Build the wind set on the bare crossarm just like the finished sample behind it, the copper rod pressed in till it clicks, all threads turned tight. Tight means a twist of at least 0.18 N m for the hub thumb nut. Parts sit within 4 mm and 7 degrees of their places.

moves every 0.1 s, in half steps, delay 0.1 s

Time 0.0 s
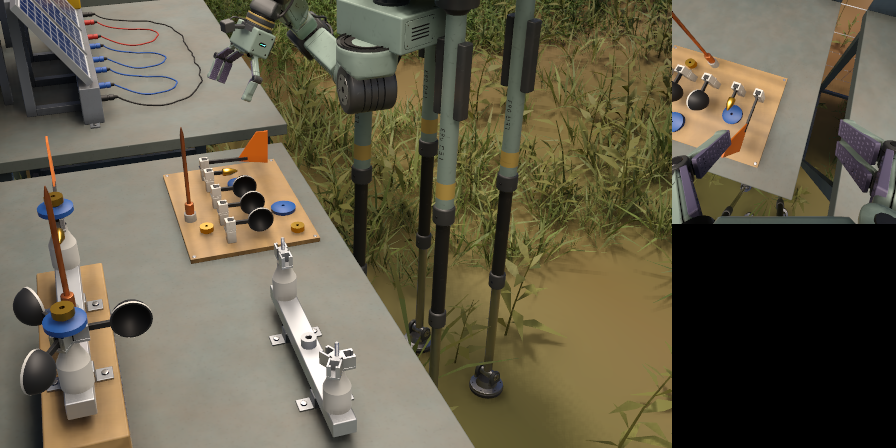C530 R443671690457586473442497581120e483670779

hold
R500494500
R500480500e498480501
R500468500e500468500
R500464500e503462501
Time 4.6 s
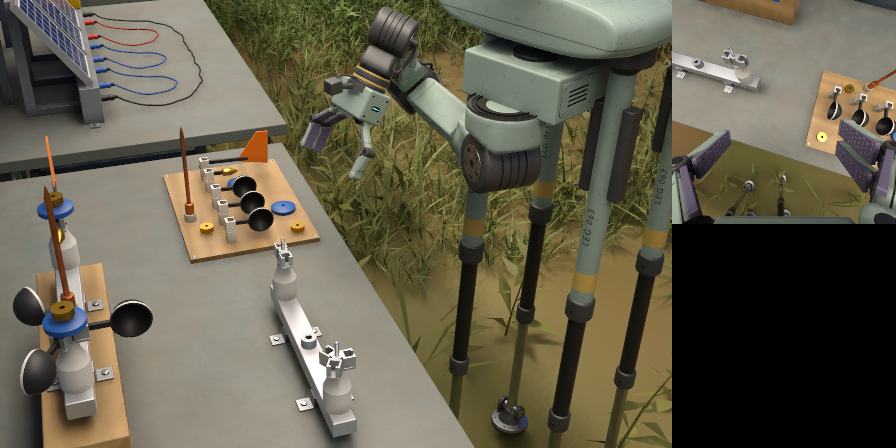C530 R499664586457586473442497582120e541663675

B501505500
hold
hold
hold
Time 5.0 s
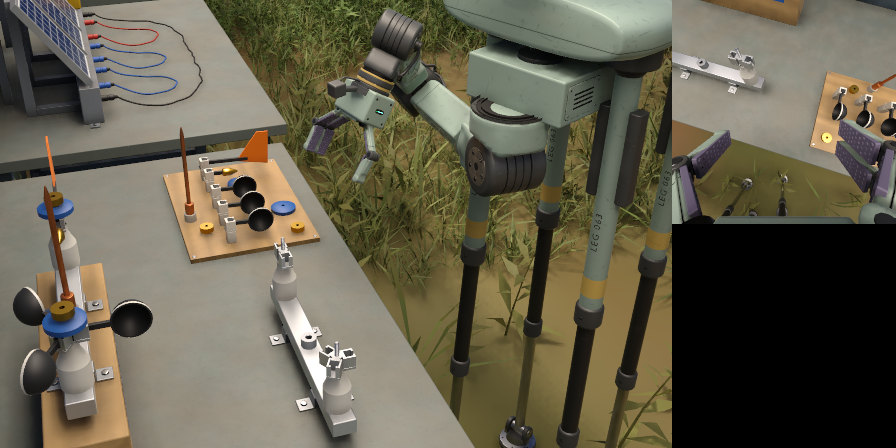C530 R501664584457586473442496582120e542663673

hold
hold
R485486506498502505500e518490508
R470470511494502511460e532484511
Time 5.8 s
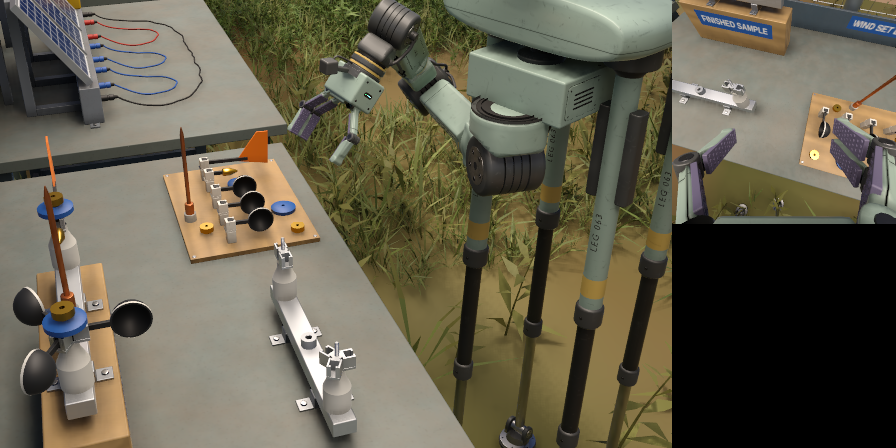C530 R491654588443575467446496584107e548663675

R446442521478506532460e489560494
R446444521478506532460
R451450519481506529460
R460458518483504524500
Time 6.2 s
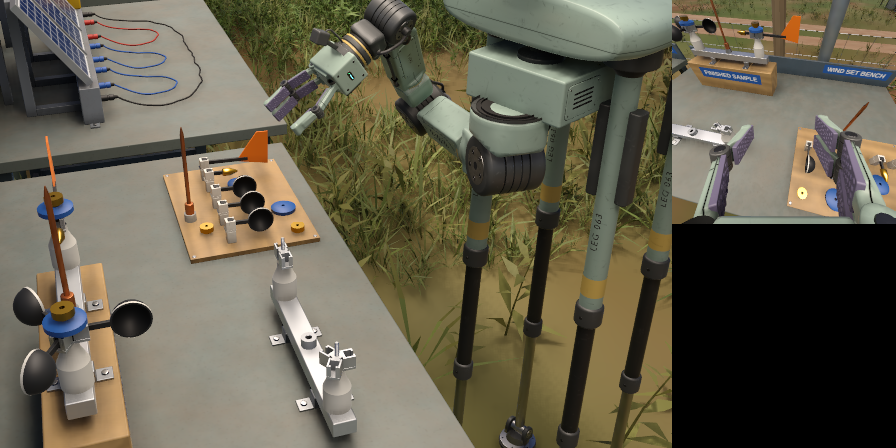C530 R480642592427555459451498587071e547674674

R466466513487504518500
R474472510492502512500
R485484506496502506500
hold
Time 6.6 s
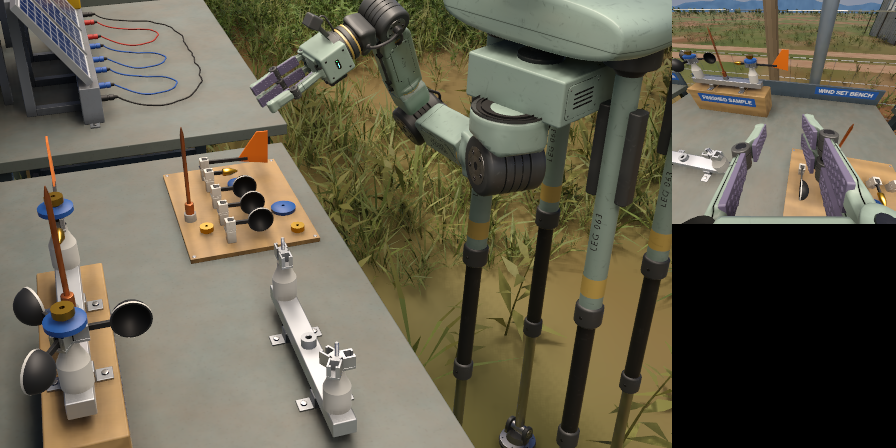C530 R473635595421543457452500588045e545679673

hold
hold
R495520504500500496500
R491540510503500490500
R487558516505504485500
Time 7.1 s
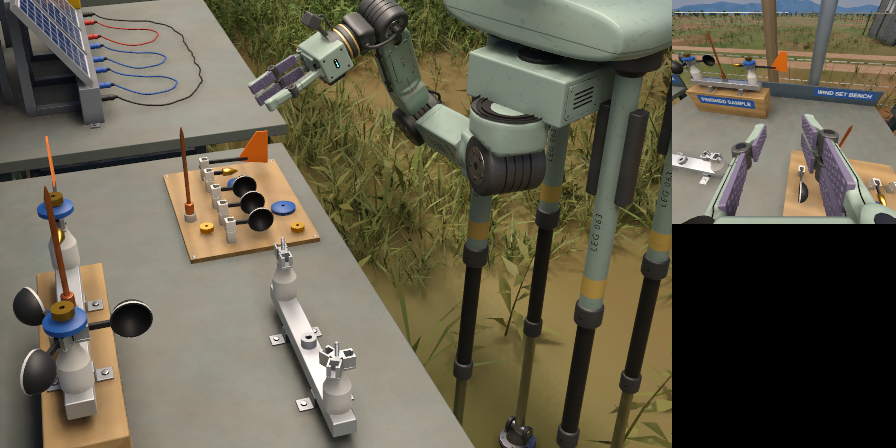C530 R472636595421543457453500588045e545680673

R484568519509506477500
R482580520510508470500
R483584522511508468500
R483588522513508467500
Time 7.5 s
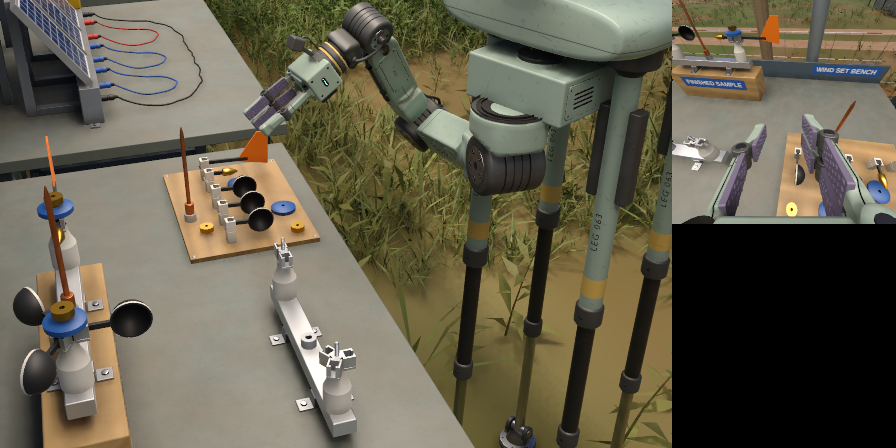C530 R469651599427557463456503590045e546683673

R483590522513510467500
R484586519514510469500
R487582518515510471500
R489572515512510474500
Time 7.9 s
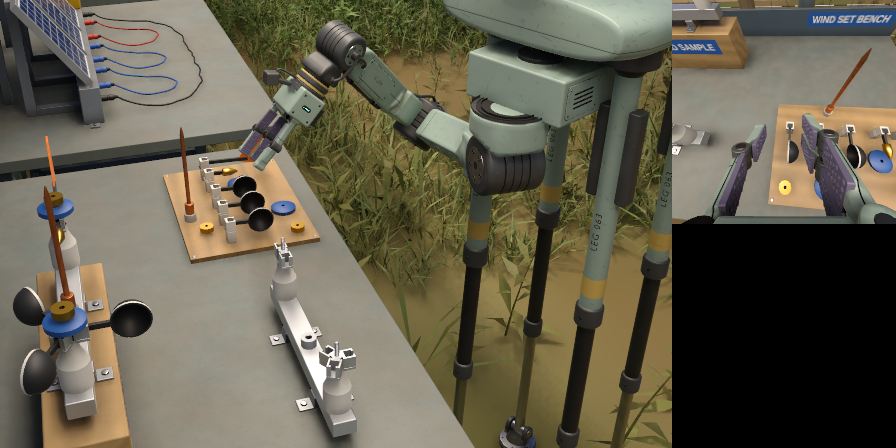C530 R465669603440576473463504593045e545682673

R492558512509508479500
R495548508508506486500
R497538503505504492500
R501520502
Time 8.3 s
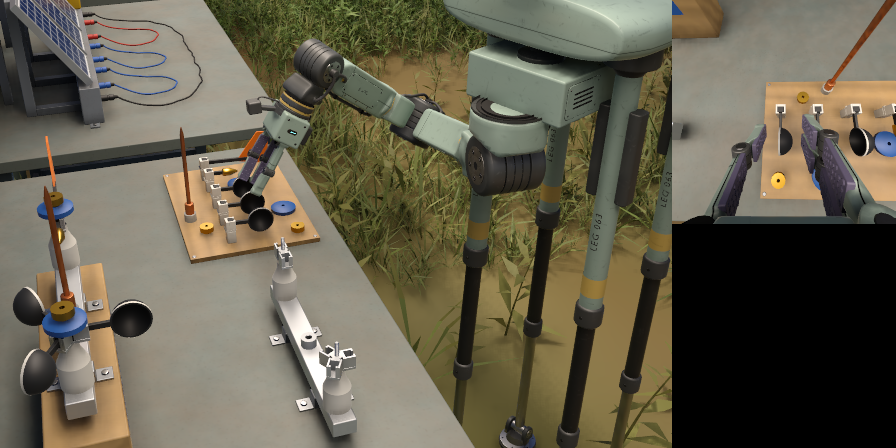C530 R463683606452586482469503595045e543682672

R500508500
R500500500
hold
R500504500
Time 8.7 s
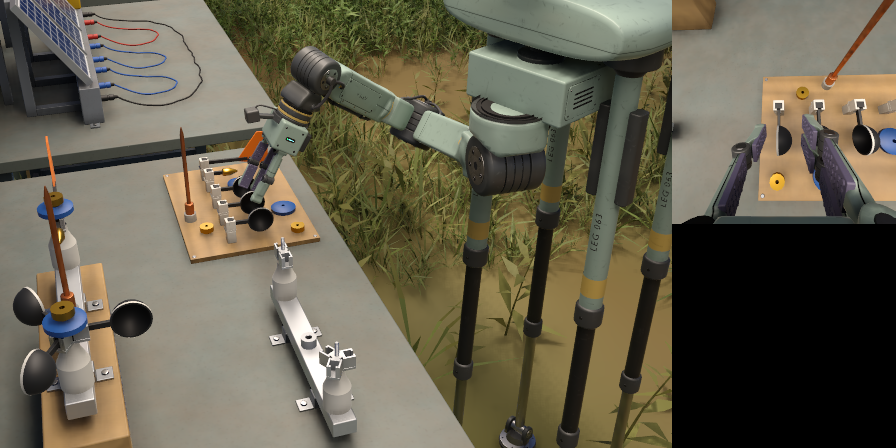C530 R463685606453587483470502595045e543683672

R500526500
R500552500
R500564500
R500566500
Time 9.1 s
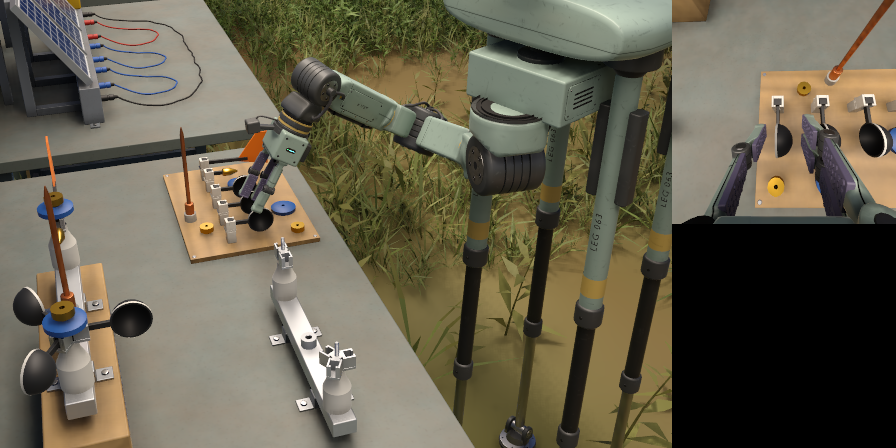C530 R463693606453587483470502595045e545686672

R502550499
R502534499
R500518500
R498508501
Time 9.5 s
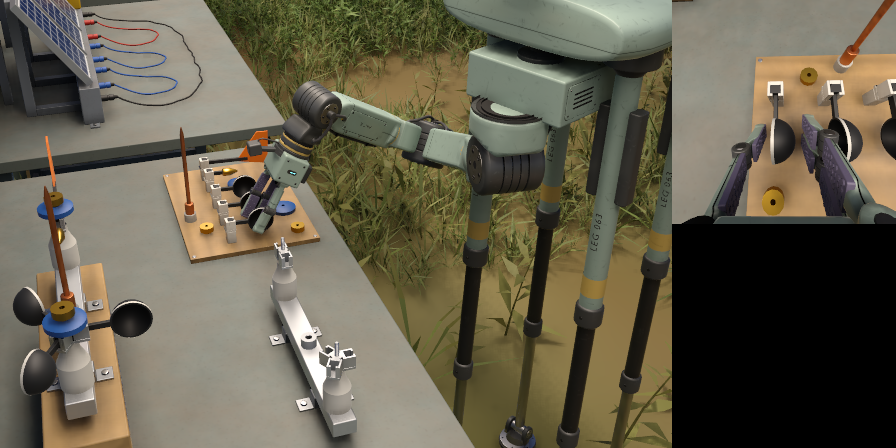C530 R463702606453586483469502595045e549694671

R500504500
R500502500
hold
R500500500500498500474
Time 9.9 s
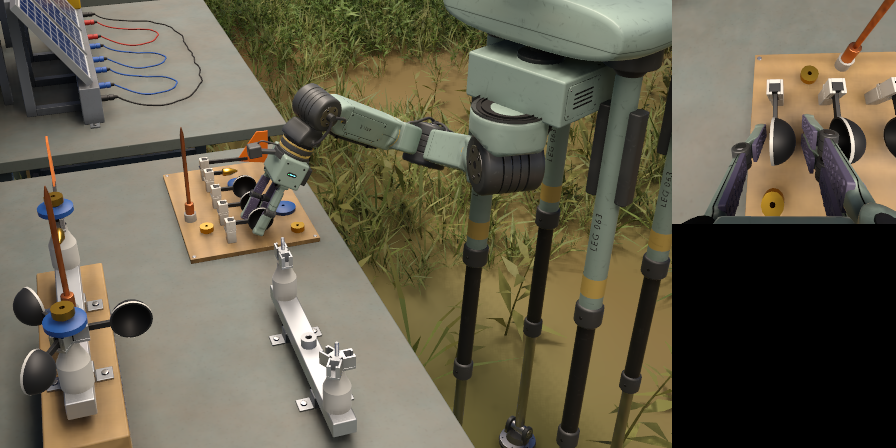C530 R463703606453586483470502595045e550695670

hold
hold
hold
hold
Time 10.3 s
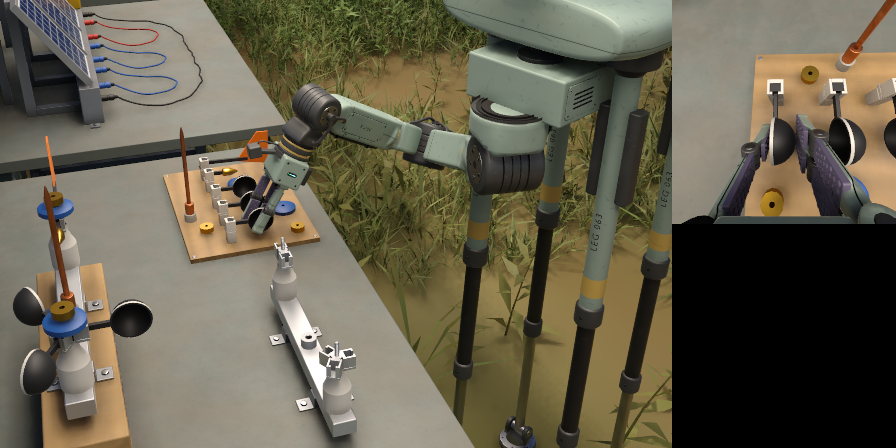C530 R463703606453586482469502595025e550695670

hold
hold
hold
R501494502503502497500
R501486502503502492500
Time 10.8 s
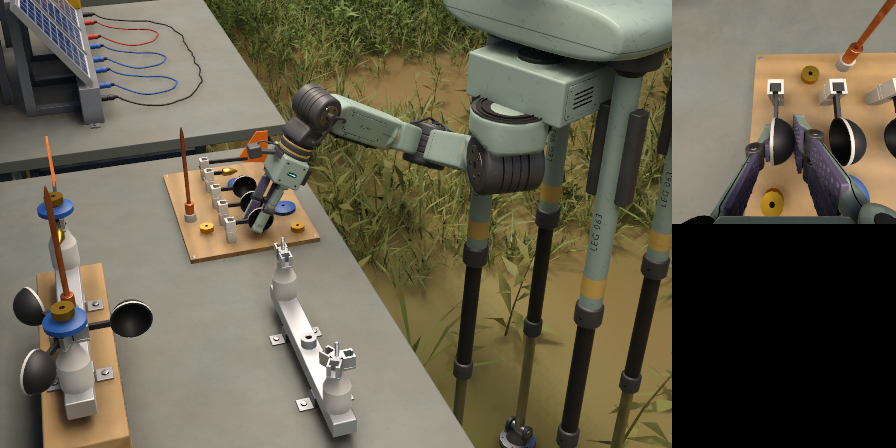C530 R463703606453586482469502595022e550695670

R501474502
R498464501
R499452496500500500500
R495440487502496499500
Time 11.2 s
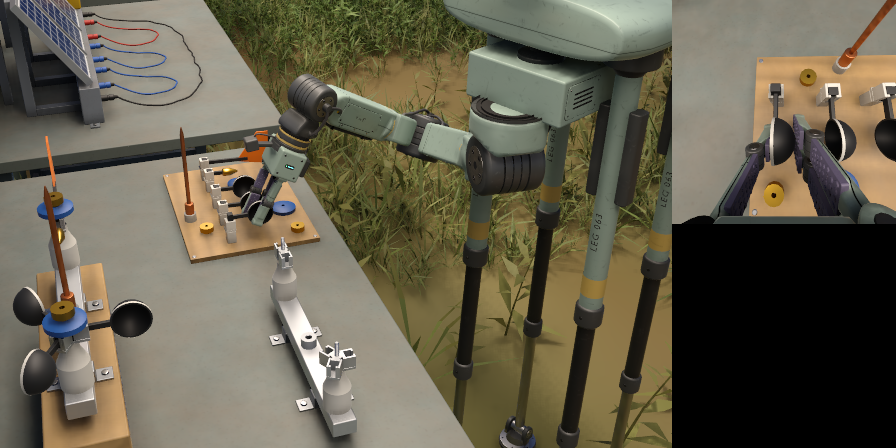C530 R463698606456588484469502595022e546690671

R493440460507486497500
R491444433516474496500e433400487
R493452409523462498500e422392474
R497460403525456499500e415410457
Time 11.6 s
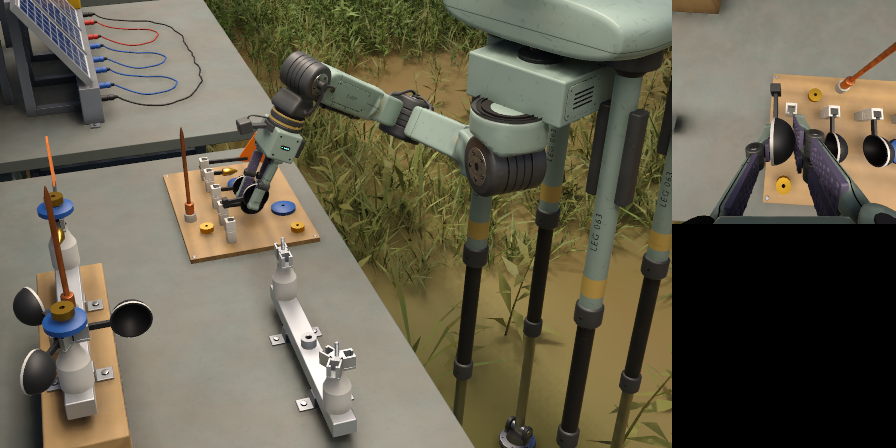C530 R462686598459590485460497592022e535675670

R499468397527450503500
R500472393524448508500
R502476394521450511500
R505476395518450514500
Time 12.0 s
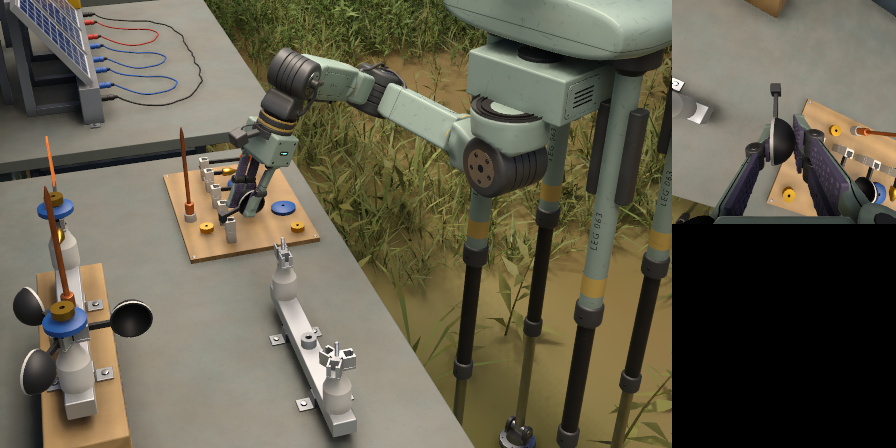C530 R462678577462592489432480570022e518658659

R508480392516448515500
R511482393514448514500
R514484392512448510500
R519486392511448506500
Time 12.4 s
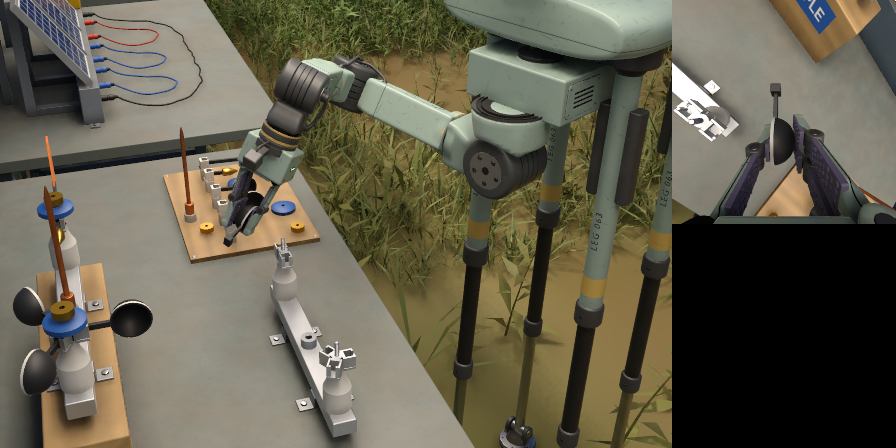C530 R463674554458590486414465538022e506650646

R521488393509448501500
R524488394509446495500
R527490398506446487500
R529494403505446479500e462512416
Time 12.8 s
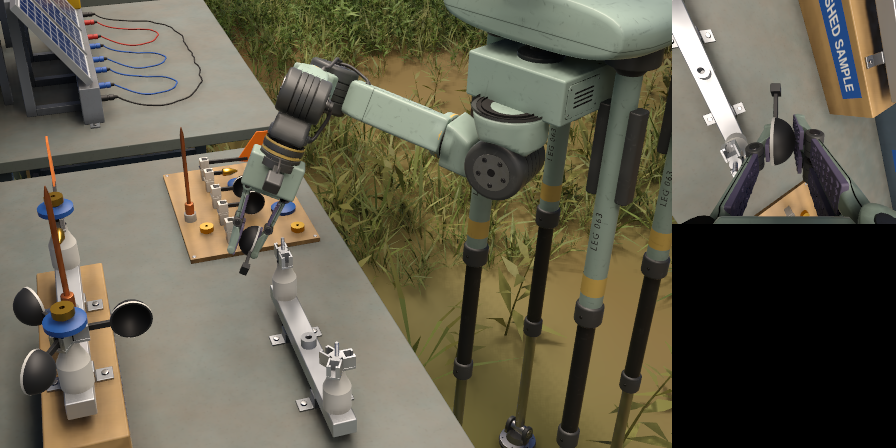C530 R467671532464591478407463499022e496646630

R532496411503448473500
R532496417500452472500
R531496419497452469500
R533500423496454467500
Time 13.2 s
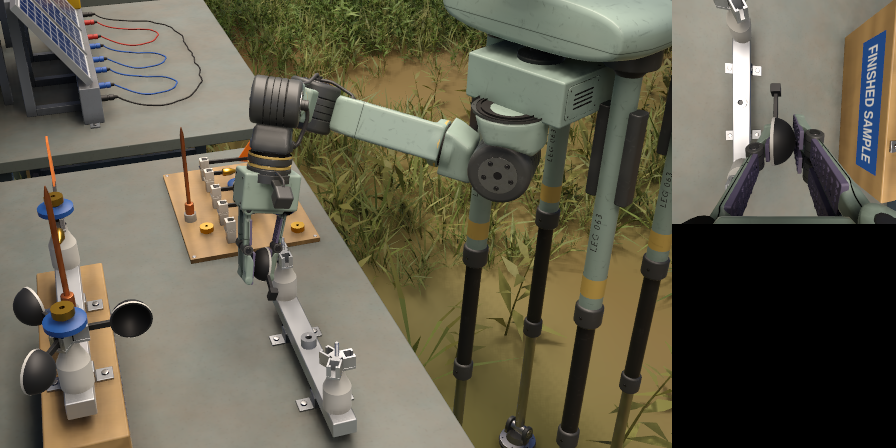C530 R474670512490595472409480463022e489648612

R533504430493456466500
R534504433492460469500
R532506438491466476500
R532510443491472482500
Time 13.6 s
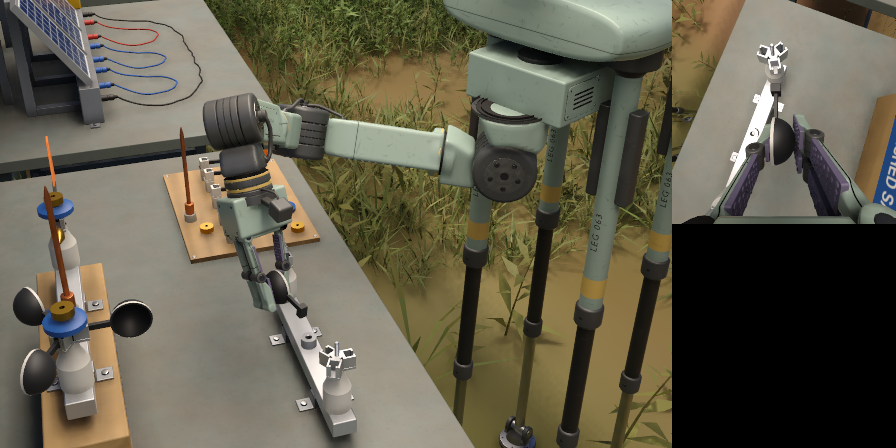C530 R481670497523593470423499436022e485654594

R527516458494484490500
R521518471496492495500
R510512486
R503504497
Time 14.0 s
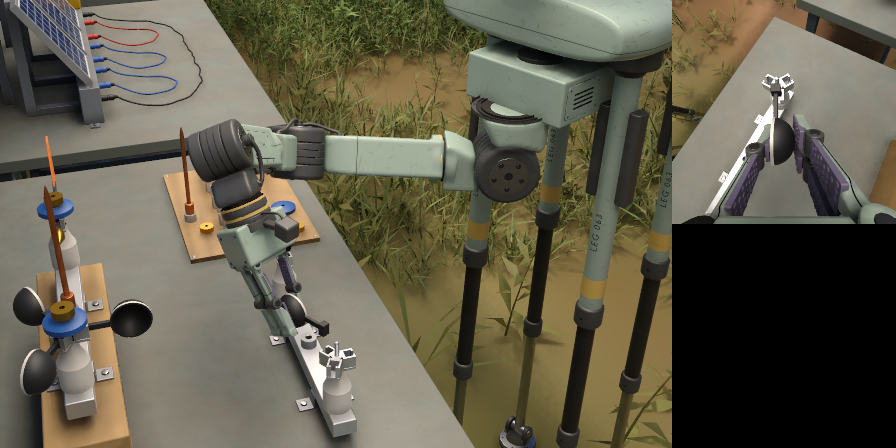C530 R487673487536589471433502426022e485658585

hold
hold
R500516500499500498500
R503532501497500497500
